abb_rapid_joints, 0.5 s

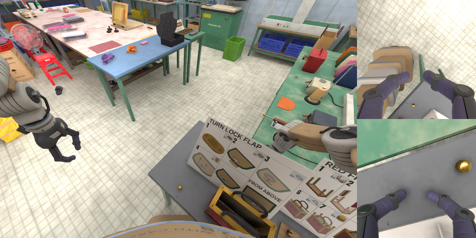R joints 65 31 -126 38 -39 20 -96, 411 -452 15, 0 0 -100, -87 -50 0, 30, tips 0 -24 146, 0 23 146. L joints 119 55 -124 120 -74 10 -29, 328 365 300, -1 0 -100, 100 0 -1, 20, tips 0 18 146, 0 -18 147. Torso joints 664. Base. Head 0 48. Camera 94 1 732, 67 0 -74, 0 -100 0
T_ROB_R: MoveAbsJ [65.0,31.0,-126.2,37.8,-39.5,20.1,-96.3], vmax, fine, tool0;
T_ROB_R: g_MoveTo 29.7;
T_ROB_R: Set_thumb [0.0,-23.6,145.7];
T_ROB_R: Set_index [0.0,22.7,146.1];
T_ROB_L: MoveAbsJ [119.3,55.5,-123.7,119.6,-74.3,9.8,-29.4], vmax, fine, tool0;
T_ROB_L: g_MoveTo 19.8;
T_ROB_L: Set_thumb [0.0,18.3,145.9];
T_ROB_L: Set_index [0.0,-18.0,146.8];
Set_torso [664.2];
Set_base [0.0,0.0,0.0];
Set_head [0.0,47.9];

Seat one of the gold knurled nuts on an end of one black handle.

T_ROB_R: MoveAbsJ [71.0,39.6,-124.8,50.5,-42.3,15.1,-97.6], vmax, fine, tool0;
T_ROB_R: g_MoveTo 29.8;
T_ROB_R: Set_thumb [0.0,-23.7,145.7];
T_ROB_R: Set_index [0.0,22.9,146.5];
T_ROB_L: MoveAbsJ [119.4,55.5,-123.7,119.7,-74.4,9.8,-29.3], vmax, fine, tool0;
T_ROB_L: g_MoveTo 19.6;
T_ROB_L: Set_thumb [0.0,19.1,145.9];
T_ROB_L: Set_index [0.0,-18.7,146.8];
Set_base [0.2,0.2,0.0];
